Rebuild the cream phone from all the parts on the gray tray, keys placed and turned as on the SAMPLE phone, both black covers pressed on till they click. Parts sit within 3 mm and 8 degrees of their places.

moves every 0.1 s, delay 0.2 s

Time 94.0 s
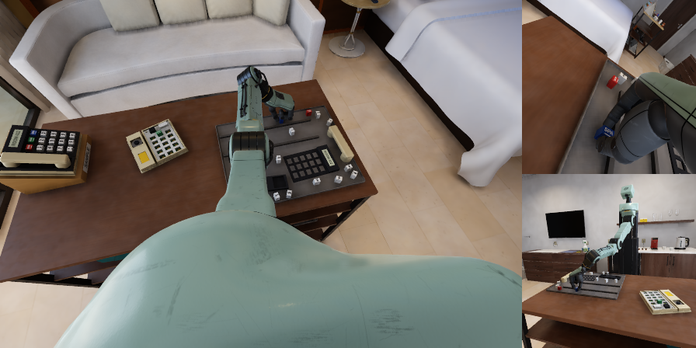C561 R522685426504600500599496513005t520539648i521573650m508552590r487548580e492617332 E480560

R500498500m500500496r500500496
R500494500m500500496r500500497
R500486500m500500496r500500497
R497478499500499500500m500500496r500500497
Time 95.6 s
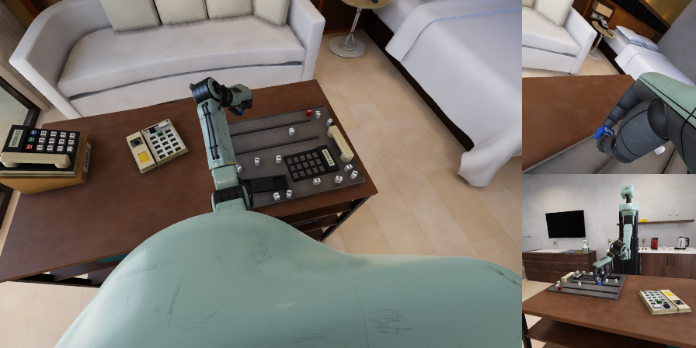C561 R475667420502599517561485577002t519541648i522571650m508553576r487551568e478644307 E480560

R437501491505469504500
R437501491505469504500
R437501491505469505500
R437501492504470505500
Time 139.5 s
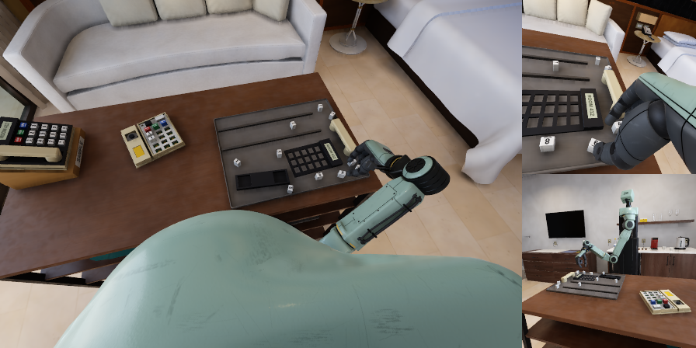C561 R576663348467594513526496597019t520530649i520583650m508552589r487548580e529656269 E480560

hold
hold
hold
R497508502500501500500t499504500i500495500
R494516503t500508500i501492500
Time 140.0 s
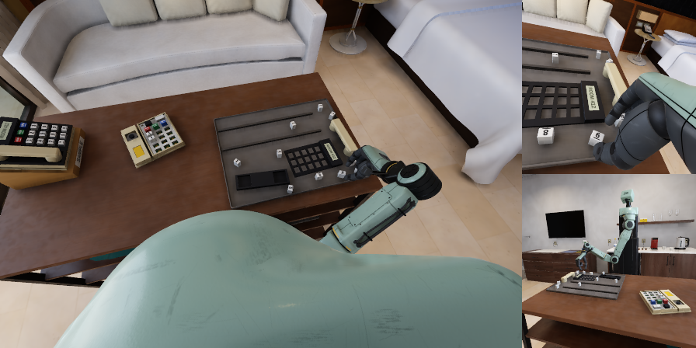C561 R576668347468594513526496597019t520530649i520583650m508552589r487548580e527657268 E480560

R494516503t500511500i501489500
R496512502t500505500i501493500
R498507500t500505500i501495500
Rt500502499i500496499
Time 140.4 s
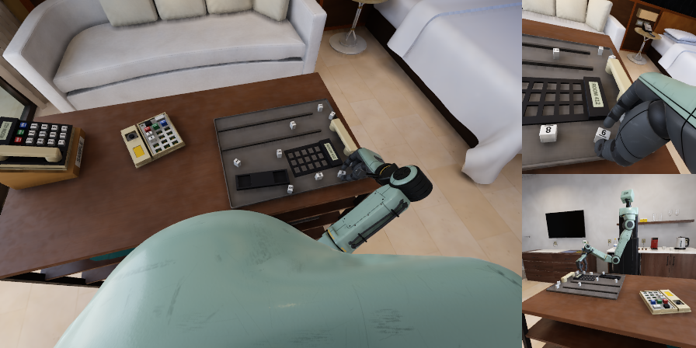C561 R574673349468594513526496596008t520537649i521575651m508552589r487548580e524658267 E480560

Rt501507498i501492498m500500498r500500498
Rt501511496i502488496m500500496r500500496
Rt501512496
Rt501513497i502488496m500500496r500500496
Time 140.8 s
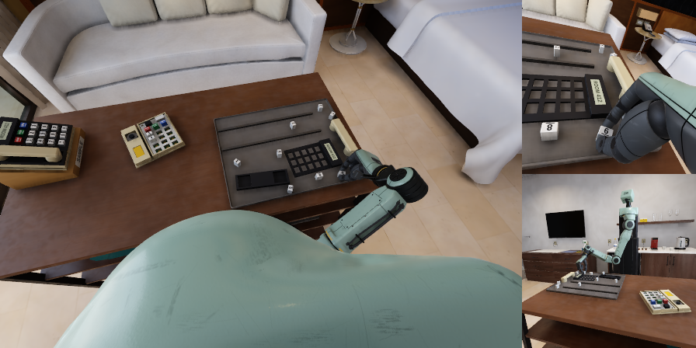C561 R573675349468594513527496596003t520539649i521571650m508553589r487548579e523658266 E480560

Rt501513497m500500496r500500497
R500499500i501488496m500500496r500500497
R500497500t501512496m500500496r500501497
R500494501t501510497i501490497m500500496r500501497
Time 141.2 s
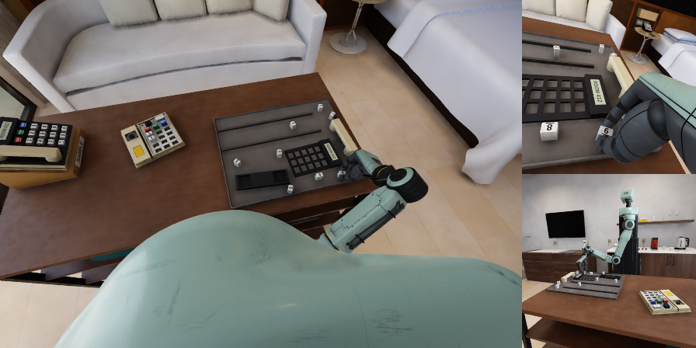C561 R573675349468594513527496596002t520540649i522570650m508553583r487549574e523658266 E480560

R499487501t501509497i501491497r500501497
R498478502m500500497r500501497
R494470511499499500500m500501497
R489466523499497499500r500501498
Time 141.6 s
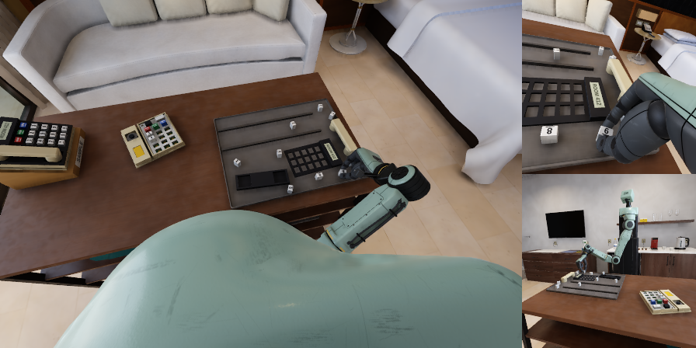C561 R573672349468594513527496596002t519540649i521570650m508553579r487550570e524658267 E480560

R479473539498494499500t502512497i502489497r500502499
R470484550497493498500i502488496
R463493553497492498500t502513496
R459498551498492498500t502511497i502489496
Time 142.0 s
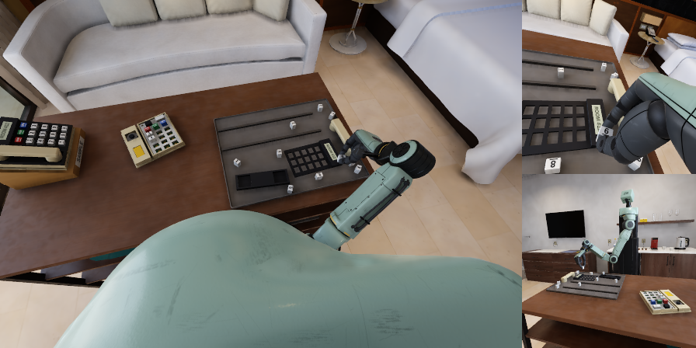C561 R568659359468594510522497598003t519540648i521570650m508554576r487551568e529654276 E480560

R456500548498492498500i502490497
R453500545498493498500t502510497
R450500542498493498500t502511497
R447500538499493497500
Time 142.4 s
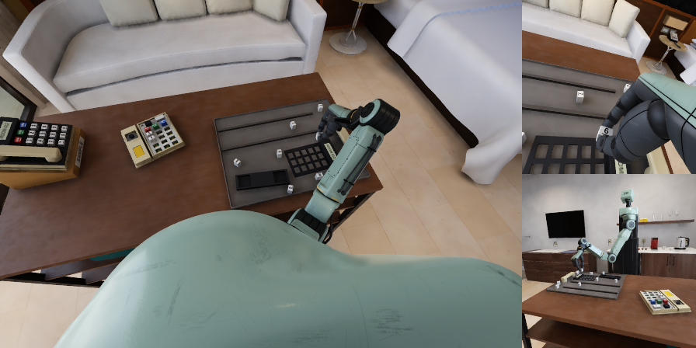C561 R551657382471596501510502600003t520540648i522570650m508554576r487552568e526648291 E480560

R444500535499493497500
R442500532499493498500t502510498i501490497
R441500528499493498500
R440500524499492497500t502509498
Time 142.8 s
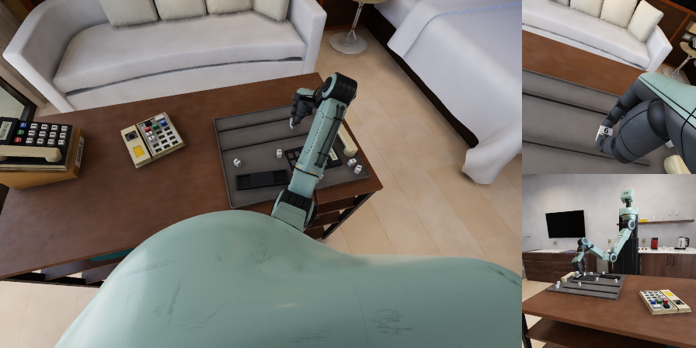C561 R528657399475597494498506600003t520541648i522570650m508554576r487552568e518643303 E480560

R438500520499492497500t501508497i501491497
R436500517499493498500t501506498i500493498
R436500513499494498500t501505498i500494498m500500501r500499501
R436500509499493498500t501508498i501493498
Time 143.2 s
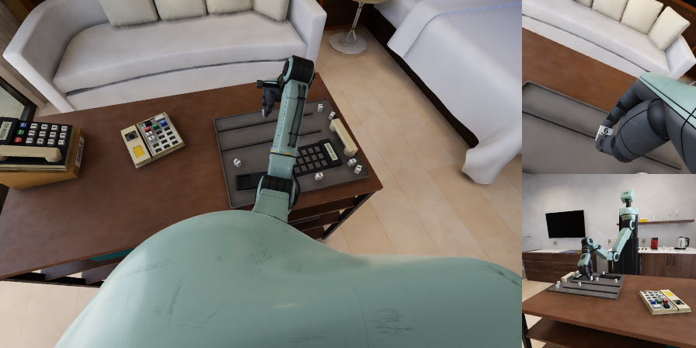C561 R501657410480597488487509599003t520540649i522571650m508554576r487552568e507639313 E480560

R435500505499493498500t501510497i501491497
R435500502499493497500t502512497i502490497r500500499
R435500498499493497500i502489497m500500499
R435499495499493498500
